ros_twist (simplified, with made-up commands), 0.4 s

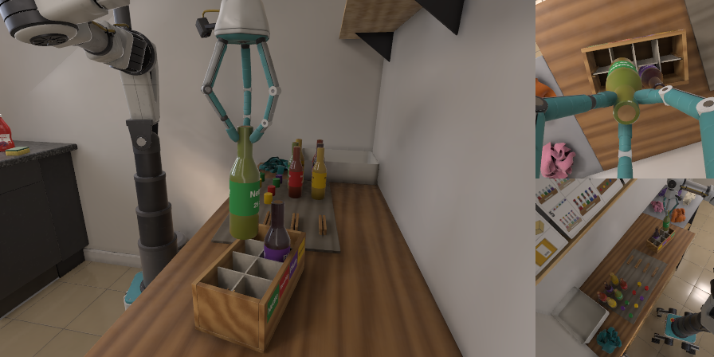R 338 -710 347, 0 1 -100, 94 33 1, 21, tips 0 -15 198, 15 9 199, -15 9 199. Base. Camera 301 -1200 427, 15 94 -30, 99 -15 1

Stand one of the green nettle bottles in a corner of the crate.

twist: {linear: {x: 0.011, y: -0.130, z: -0.064}, angular: {x: 0.00, y: 0.02, z: -0.04}}
gripper: {position: 0.021}
thumb: {thumb_x: 0.000, thumb_y: 0.000, thumb_z: 0.000}
index: {index_x: 0.000, index_y: 0.000, index_z: 0.000}
middle: {middle_x: 0.000, middle_y: 0.000, middle_z: 0.000}
cmd_vel: {linear: {x: 0.000, y: 0.000}, angular: {z: 0.000}}
